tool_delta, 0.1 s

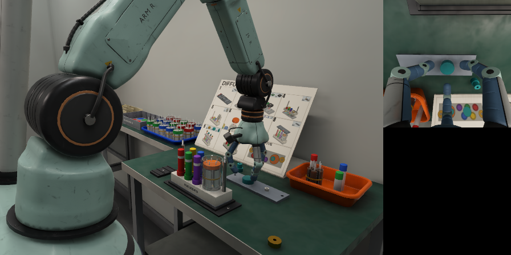R 164 316 724, 0 100 0, -16 0 99, 58, tips 0 -37 146, 32 18 146, -33 19 146. Base. Camera 360, 0 25 97, 100 0 0

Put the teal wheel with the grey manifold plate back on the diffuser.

R500500501500500500501t500500500i499500500m500500500
